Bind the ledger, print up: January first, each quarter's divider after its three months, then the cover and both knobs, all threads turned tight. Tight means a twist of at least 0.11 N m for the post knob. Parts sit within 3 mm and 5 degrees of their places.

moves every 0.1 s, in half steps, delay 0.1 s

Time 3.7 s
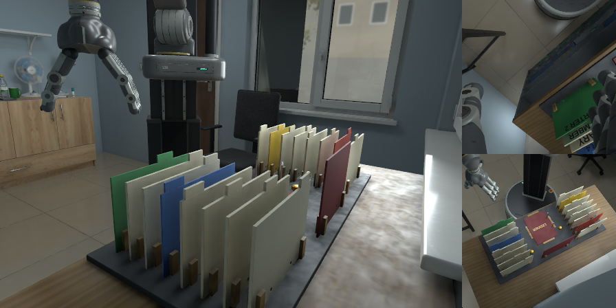C515 R424518420500600500598500521152t500408676i530590678m500590678r470590678e441379488

hold
E493500
E476499
E449498
E420496
E392495
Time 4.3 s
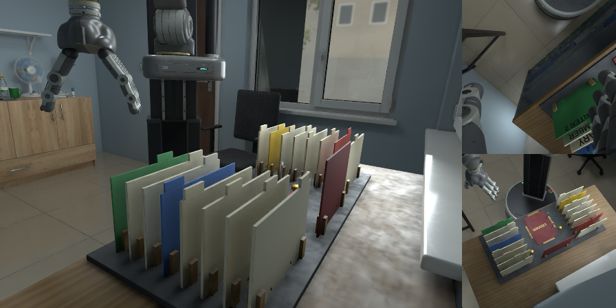C515 R424518420500600500598500521152t500408676i530590678m500590678r470590678e441379488

E369494
E352494
E340493
E335493
E338493
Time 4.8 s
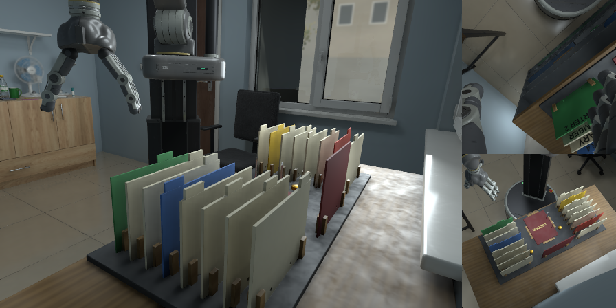C515 R424518420500600500598500521152t500408676i530590678m500590678r470590678e441379488

E348493
E365494
E387495
E414496
E445497
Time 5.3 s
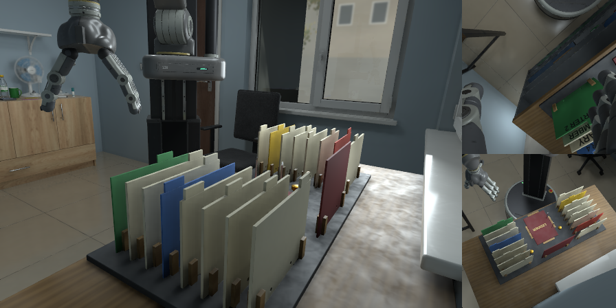C515 R424518420500600500598500521152t500408676i530590678m500590678r470590678e441379488

hold
hold
hold
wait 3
Rt500501500i500499500m500499500r500499500
R495500503503506497500t500509500i500491500m500491500r500491500
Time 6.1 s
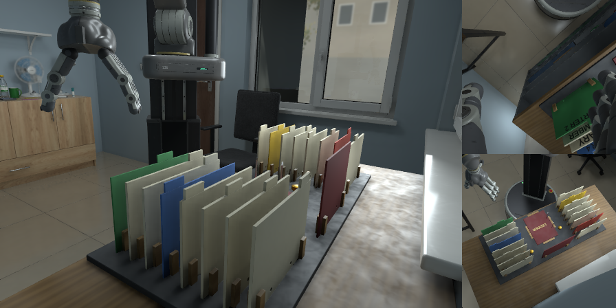C515 R424518420500600500598500521152t500408676i530590678m500590678r470590678e441379488

R490502506508514494500t500512500i500488500m500488500r500488500
R481504510513524491500t500511499i500489499m500489499r500489499
R474504514517532488500t500508499i500490499m500490499r500490499
R469506519523542483500t500507500i500489500m500489500r500489500
R461506524527552480500t500506500i500488500m500488500r500488500
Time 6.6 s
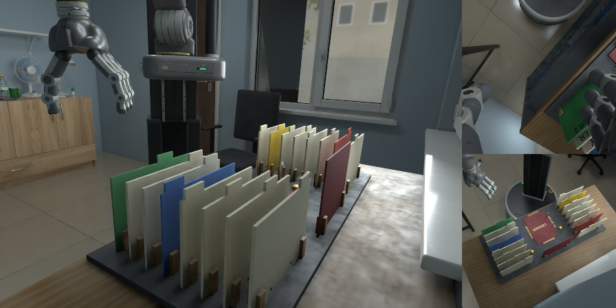C515 R420519423510599510600490499129t500422676i530574678m500574678r470574678e436383483

R457508527530556478500t500507500i500488500m500488500r500488500
R454510528530558476500t500507499i500488500m500488500r500488500
R454510528531560474500t500508499i500488500m500488500r500488500
R454510530530560476500t500509499i500488500m500488500r500488500
R456510531530560476500t500510500i500488500m500488500r500488500
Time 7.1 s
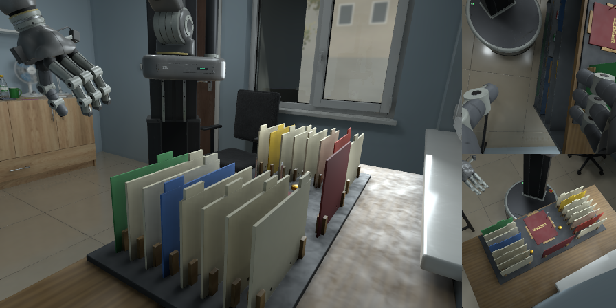C515 R408521431541588524579479443101t500432676i530556678m500556678r470556678e420395474

R455510533533560475500t500510500i500488500m500488500r500488500
R458510531530556476500t500511500i500488500m500488500r500488500
R461508528527552480500t500511500i500488500m500488500r500488500e446542495
R467506525523544483500t500511500i500488500m500488500r500488500e457534498
R476506521518536486500t500512500i500488500m500488500r500488500
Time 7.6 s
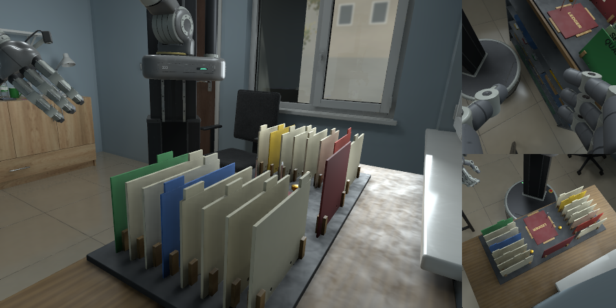C515 R397523439569571516534489406069t500446676i530538678m500538678r470538678e404406472

R482506516513526489500t500512500i500488500m500488500r500488500
R488504507508516494500t500512500i500488500m500488500r500488500
R495502503505508497500t500512500i500488500m500488500r500488500
Rt500512500i500495500m500495500r500495500
Rt500512500i500495500m500495500r500495500
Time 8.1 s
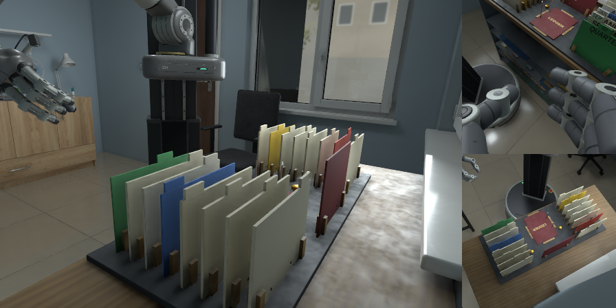C515 R394524441576564509515496401038t500460676i530522678m500522678r470522678e400410473

Rt500512500i500496500m500496500r500496500
Rt500512500
Ri500499500m500499500r500499500
Rt500505498i500496499m500496499r500496499 B500500495
Rt500502500i500499500m500499500r500499500 B500500485
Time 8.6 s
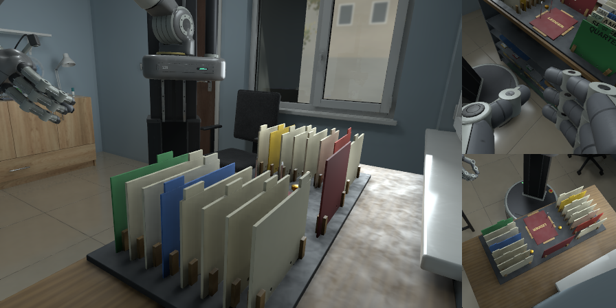C515 R394524441576564509515496401016t500477676i530517678m500516678r470516678e400410473

Rt500503499i500498499m500498499r500498499 B500500473
R498500502t500510497i500496498m500496498r500496498 B500500461
Rt500503500i500501500m500501500r500501500 B500500451
R498498502t500503499i500499500m500499500r500499500 B500500442
Rt500497502i500503501m500503501r500503501 B500500435
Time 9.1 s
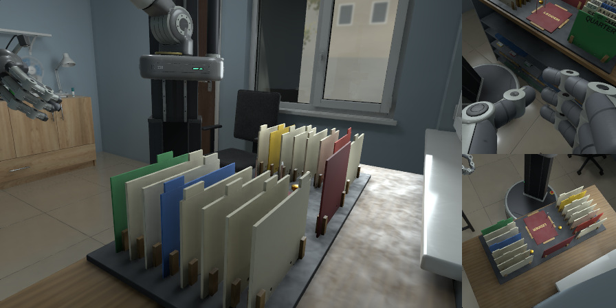C515 R379524449577564499502496400007t500484674i530514677m500514677r470514677e387410481

R500500502t500500501i500500501m500500501r500500501 B500500429
Rt500498502i500502501m500502501r500502501 B500500426
B500500424
B500500425
R500500500 B500500427
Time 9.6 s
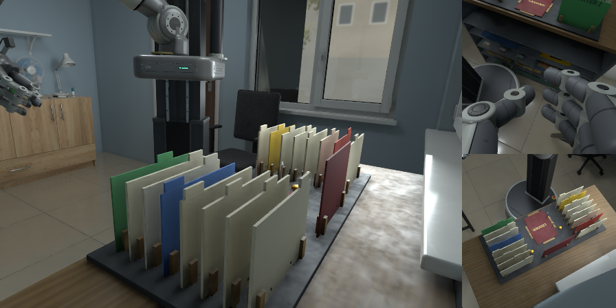C515 R352524472573564477474496404010t500482676i530516678m500515678r470515678e369410501

B500500432
B500500438
B500500446
B500500455
B500500465
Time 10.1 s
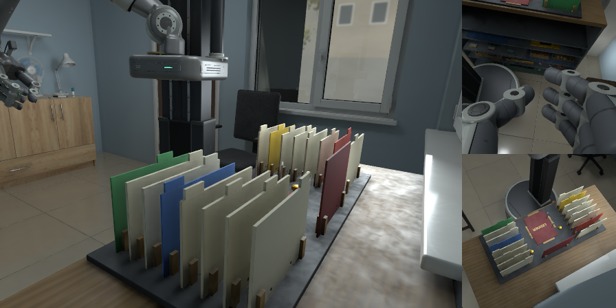C515 R335524497566564460452496413011t500481676i530516678m500516678r470516678e358410519

B500500477
R501498497 B500500489
R503498496 B504500498
B513500501
B524500501
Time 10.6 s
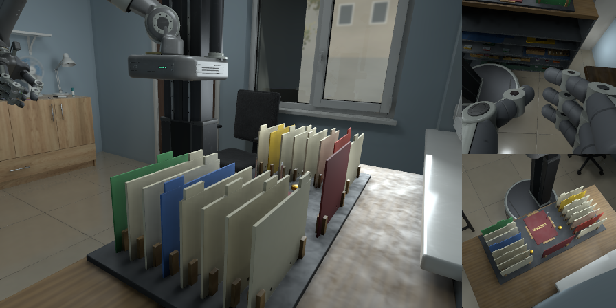C515 R332523502563564456446496416011t500481676i530516678m500516678r470516678e356409521

B535500500
R498502496 B545500500
B552500500
B558500500
B562500500
